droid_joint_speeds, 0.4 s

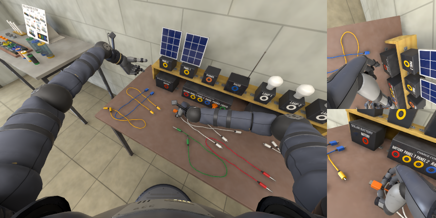R joints 59 34 -95 94 16 -53 118, 578 -85 21, 15 40 -91, 94 -35 0, 4, tips 19 33 106, 18 60 108, 7 44 63, -10 41 57, -22 41 51. L joints 74 22 -65 39 101 -62 84, 755 112 231, 9 -96 -25, -43 -26 87, 71, tips 15 12 123, 15 -104 124, 6 -44 74, -10 -40 66, -21 -39 60. Torso joints 771. Base. Head 0 53. Camera 125 0 655, 61 0 -80, 0 -100 0

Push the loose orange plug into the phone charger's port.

[0.03, -0.04, 0.15, 0.09, 0.06, -0.67, 0.42, 1.00, -0.001, -0.017, 0.011, -0.003, 0.015, 0.013, 0.000, 0.001, -0.004, -0.002, 0.006, -0.002, -0.001, 0.003, -0.003, 0.00, 0.00, 0.00, 0.00, 0.00, 0.00, 0.00, 0.26, 0.000, 0.000, 0.000, 0.000, 0.000, 0.000, 0.000, 0.000, 0.000, 0.000, 0.000, 0.000, 0.000, 0.000, 0.000, 0.001, 0.000, 0.000, 0.000, 0.00, 0.00]
